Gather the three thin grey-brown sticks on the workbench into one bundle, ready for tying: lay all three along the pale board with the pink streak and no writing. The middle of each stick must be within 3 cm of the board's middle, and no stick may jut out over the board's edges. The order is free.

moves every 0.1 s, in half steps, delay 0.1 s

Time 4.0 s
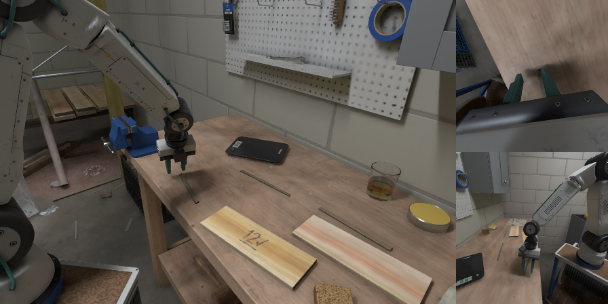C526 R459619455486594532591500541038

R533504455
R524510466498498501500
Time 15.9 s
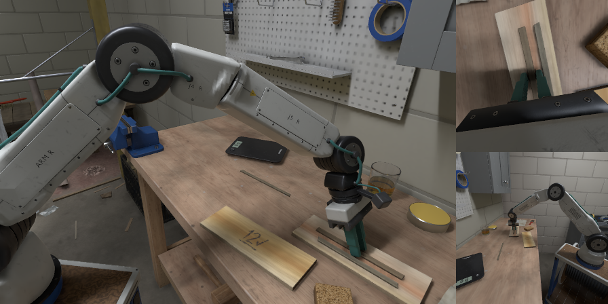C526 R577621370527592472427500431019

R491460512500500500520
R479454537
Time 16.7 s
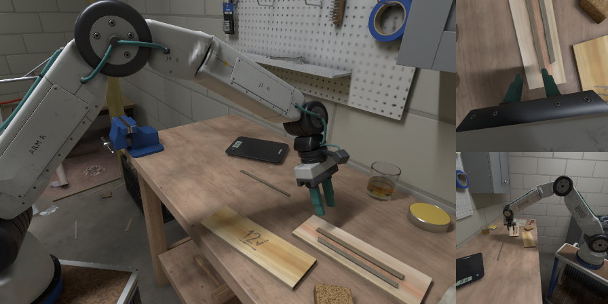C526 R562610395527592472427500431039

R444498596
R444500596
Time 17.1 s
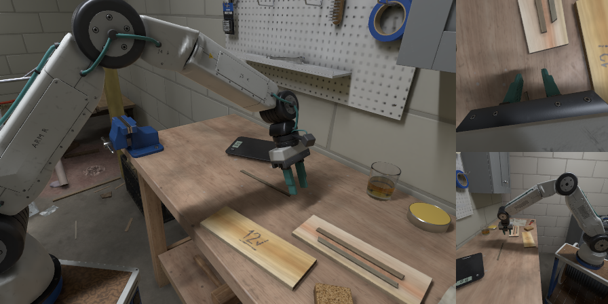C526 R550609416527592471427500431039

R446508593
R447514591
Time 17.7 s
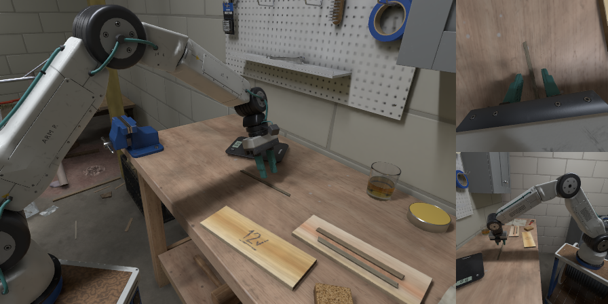C526 R534616444527592471427500431039

R490532514
R497518503
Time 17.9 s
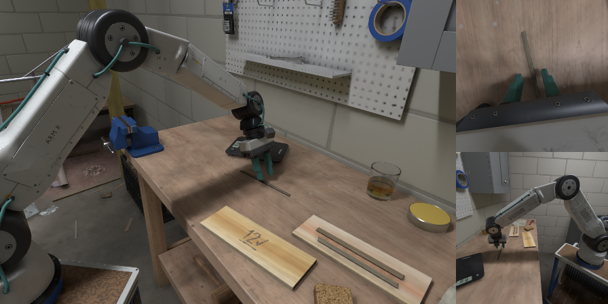C526 R532620446527592472427500431039

hold
R500500500
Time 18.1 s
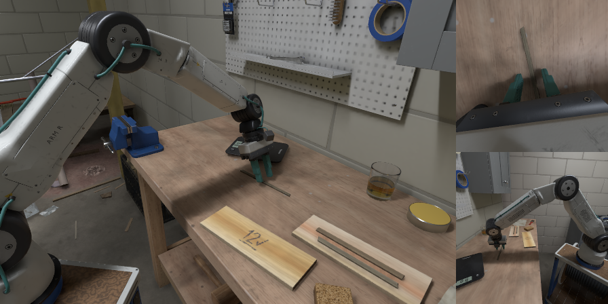C526 R532621447527592472427500431039

hold
R500502500
R500510500500498500500
R502518499500498500462
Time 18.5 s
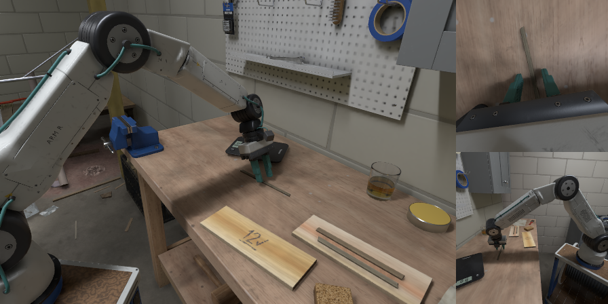C526 R532621447527592472427500431039

R502514499
R500504500
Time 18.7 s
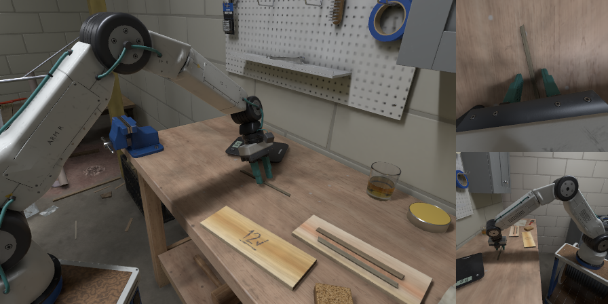C526 R532623447527592472428500430039

hold
hold
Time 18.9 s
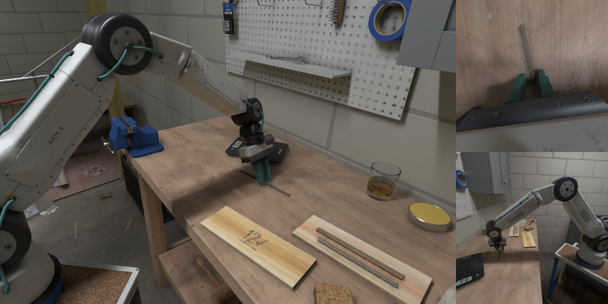C526 R532624447527592472428500431011

hold
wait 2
R501480497
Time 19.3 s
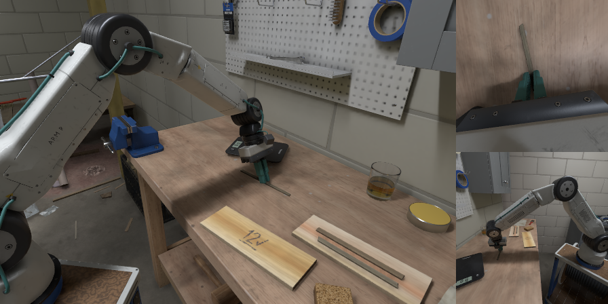C526 R532624447527592472428500431009

R506462492
R517450475
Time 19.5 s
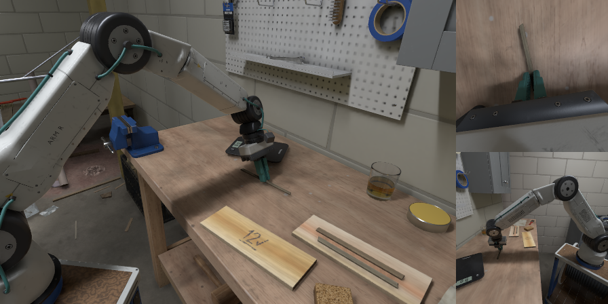C526 R533621446527592472428500430009

R531452455
R545458434
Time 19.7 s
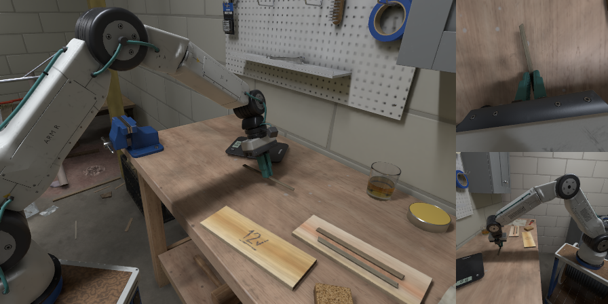C526 R535615443527592472428500430009

R553474422
R558484416
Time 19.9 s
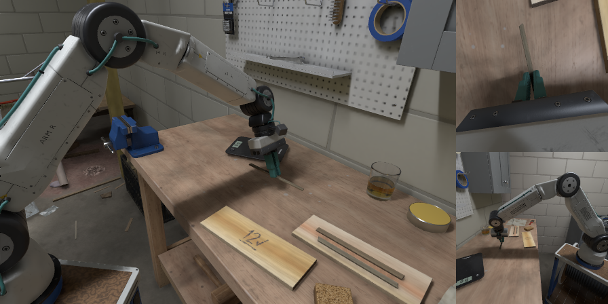C526 R540612435527592472428500431009

R558490416
R559494414
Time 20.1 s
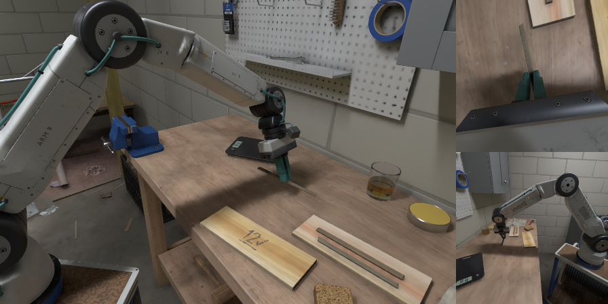C526 R547610426527592472428500431009

R559498416
R558500416
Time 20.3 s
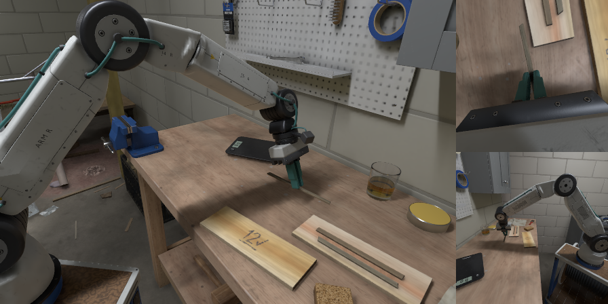C526 R553610416527592472428500431009

R557500414
R559500414
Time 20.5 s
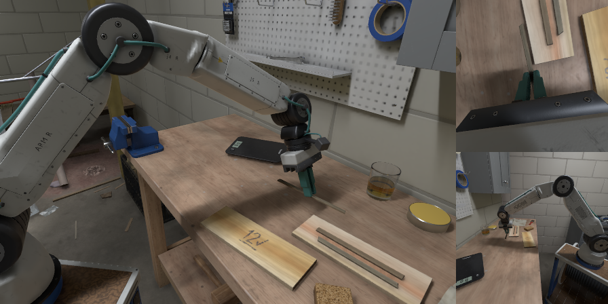C526 R559610407527592472428500431009

R559502416500502500500
R558506416
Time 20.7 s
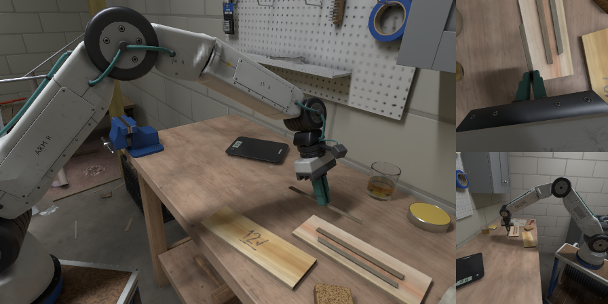C526 R566610397527592472428500431009

R556508417
R552516425
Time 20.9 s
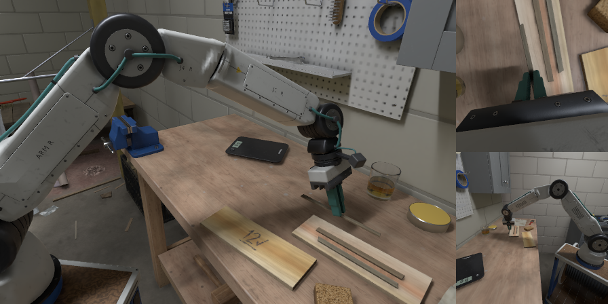C526 R572611388527592472427500431009

R545522435
R532532453
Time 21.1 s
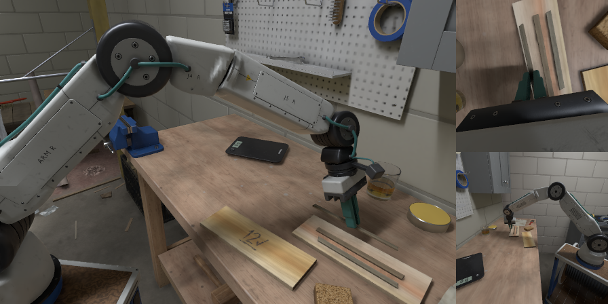C526 R578613380526592472427500431009

R520536472
R508534487
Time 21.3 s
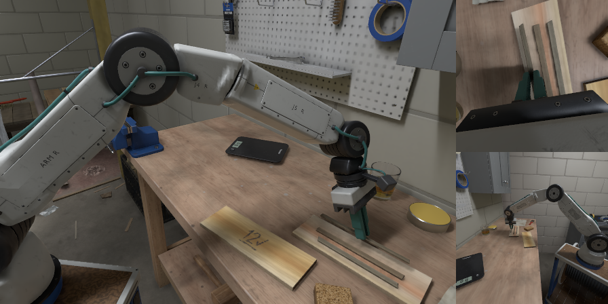C526 R581616376527592472427500431009

R501524497
R498512501
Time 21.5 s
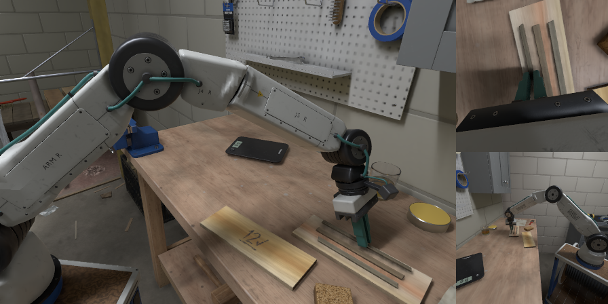C526 R582620375527592472427500431009

hold
R500500500
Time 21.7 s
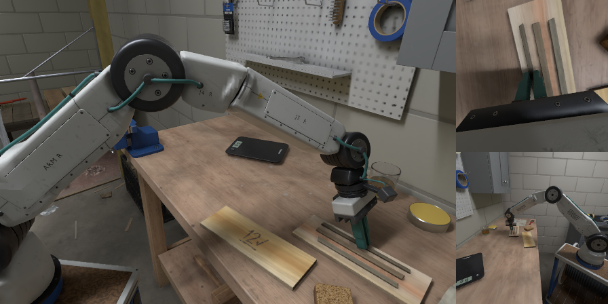C526 R582621375527592472427500431009

hold
R500500500500500500510
R500500500500500500506
hold
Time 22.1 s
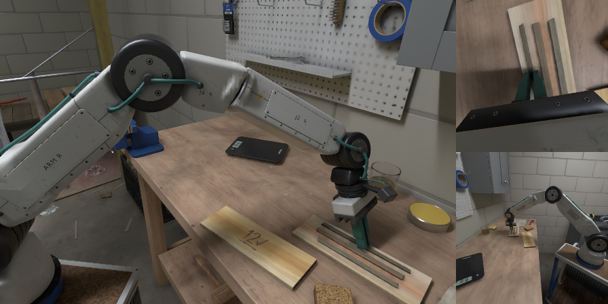C526 R582621375527592472427500431009

hold
hold
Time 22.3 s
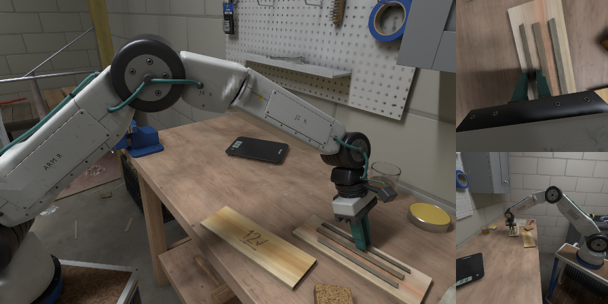C526 R582621375527592472427500431014

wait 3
R500486500
R497474499500500500540
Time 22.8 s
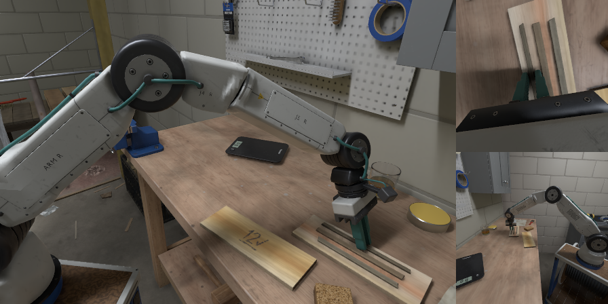C526 R582621375527592472427500431015

R488476489500500500540
R478490478500500500540
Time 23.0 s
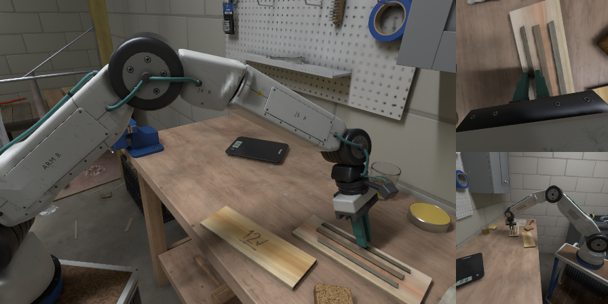C526 R582618375527592472427500431015

R474502475500500500540
R478510478500500500540
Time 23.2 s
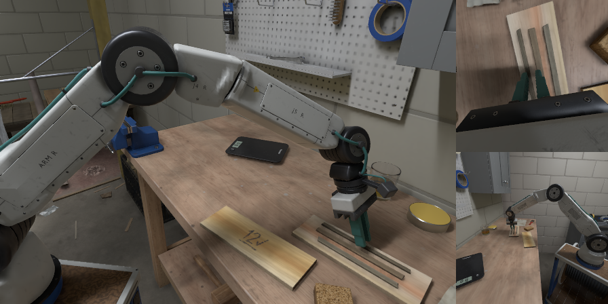C526 R579617372527592472428500431029

R487508488500500500530
hold
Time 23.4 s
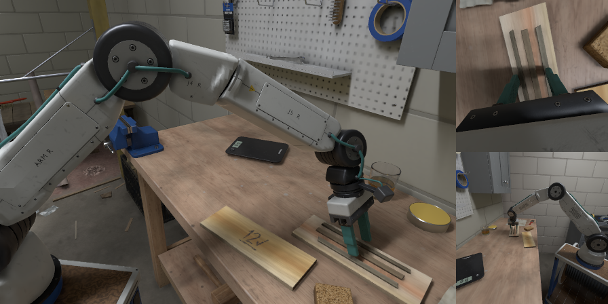C526 R577618370527592472428500431055

hold
hold
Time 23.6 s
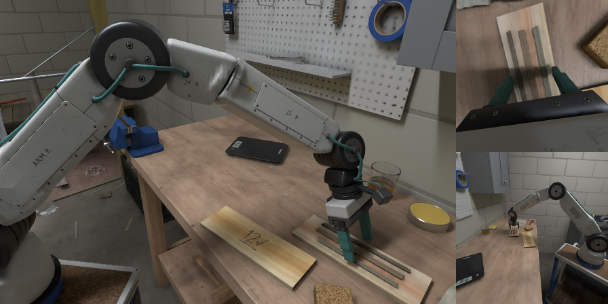C526 R576618369527592472428500431085

hold
hold
R500510500
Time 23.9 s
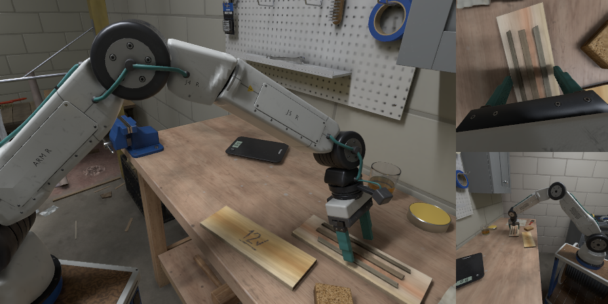C526 R576618369527592472427500431085

R499518498500500500460
R499514498500500500460
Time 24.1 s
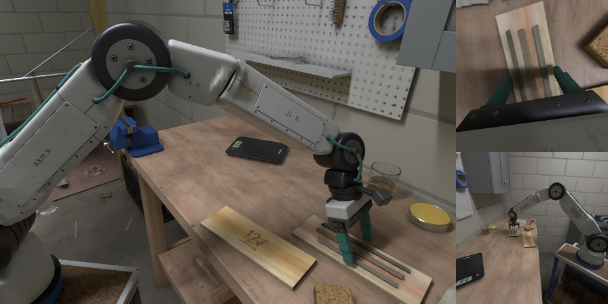C526 R576620369527592472428500431085

R500502500500500500460
hold
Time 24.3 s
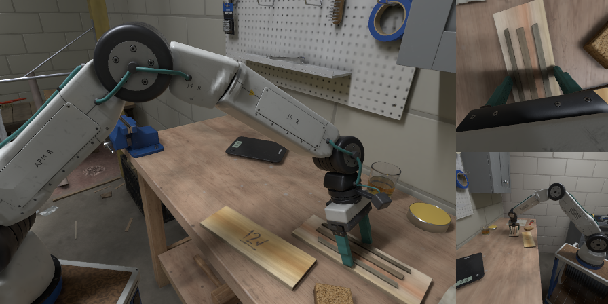C526 R576621369527592472428500431070

R500500500500500500482
R500500500
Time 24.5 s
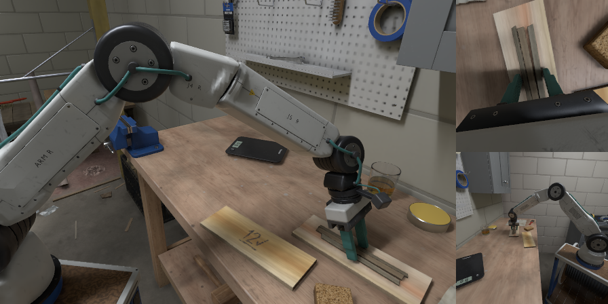C526 R576621369527592472428500431045

hold
hold
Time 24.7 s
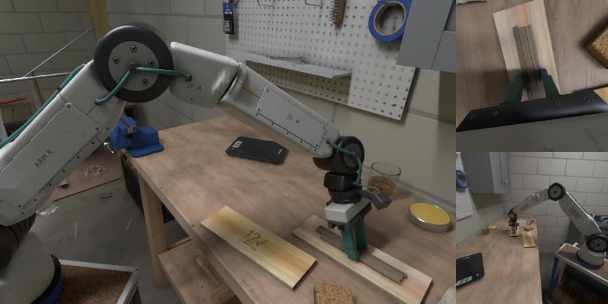C526 R576621369527592472428500431037

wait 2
R500498500500500500533
hold
R500500500
hold
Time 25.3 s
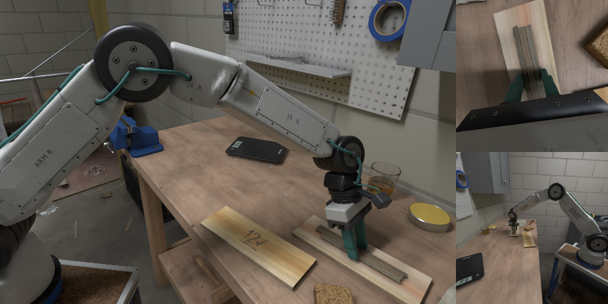C526 R576621369527592472428500431037

hold
hold
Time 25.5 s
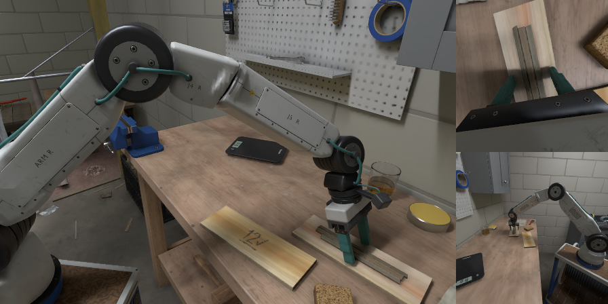C526 R576621369527592472428500431070

R497490503
R490472508
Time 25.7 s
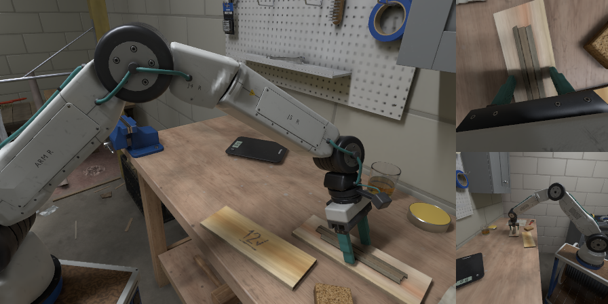C526 R576621369527592472427500431070

R481454513
R471444514
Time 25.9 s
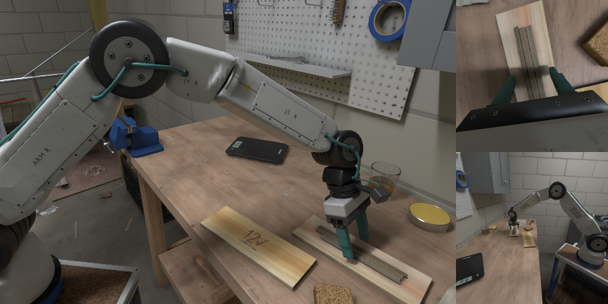C526 R575617371527592472428500431070

R465440514
R463442515
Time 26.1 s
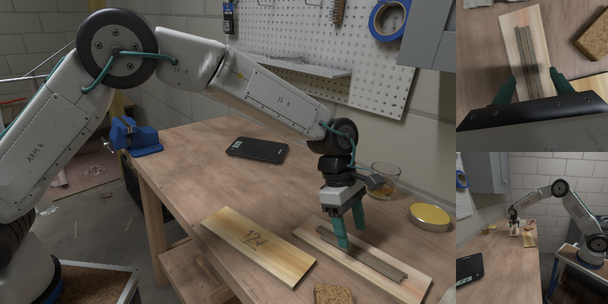C526 R571610372527592472428500431070

R465450514
R469456513
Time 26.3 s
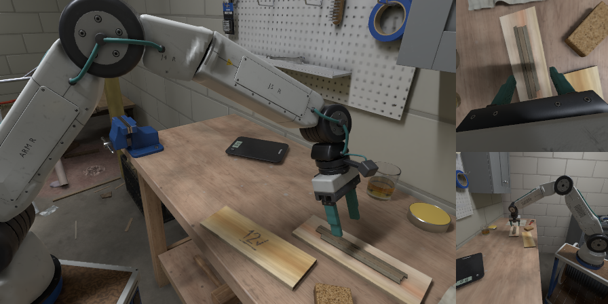C526 R567604374527592472428500431070

R477470508
hold
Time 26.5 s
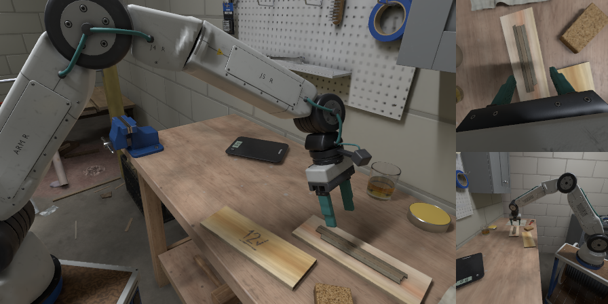C526 R564600375527592472428500431070

R498498501
hold
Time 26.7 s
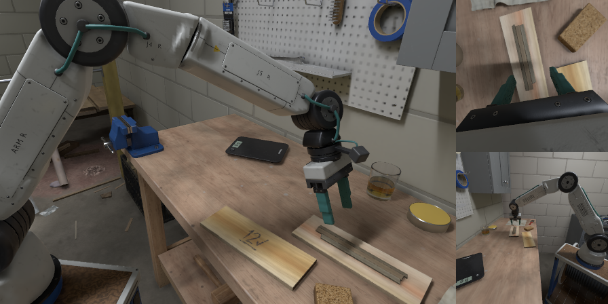C526 R563599375527592472428500431070

hold
hold
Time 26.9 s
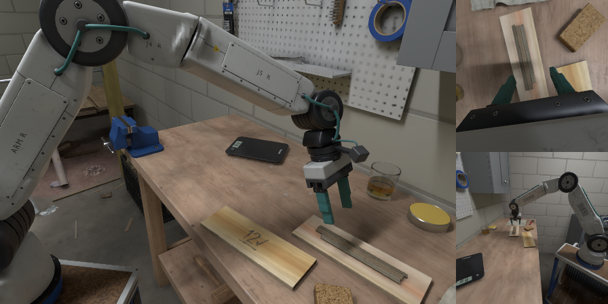C526 R563599375527592472428500431070

hold
hold
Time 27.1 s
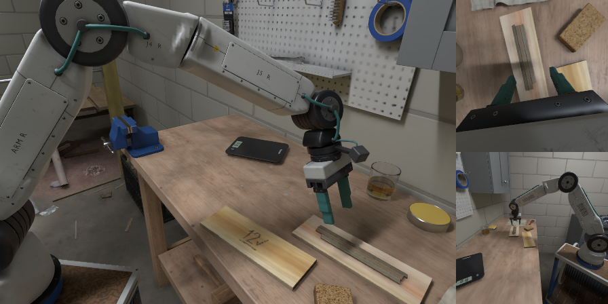C526 R563599375527592472428500431070

hold
hold
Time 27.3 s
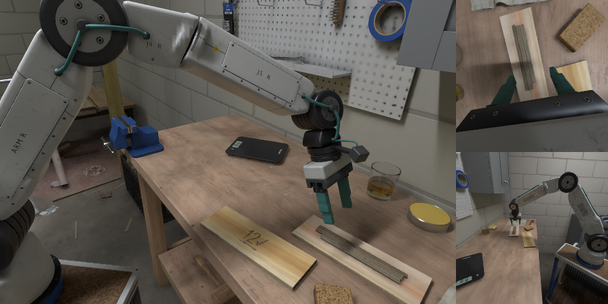C526 R563599375527592472428500431070

hold
hold
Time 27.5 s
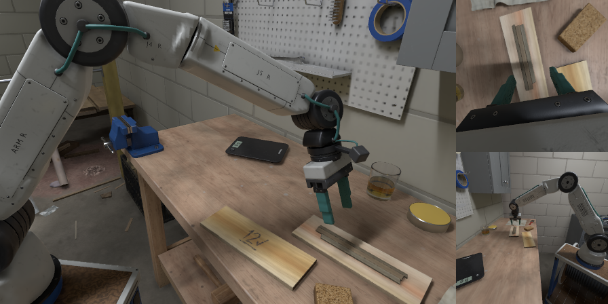C526 R563599375527592472428500431070

done
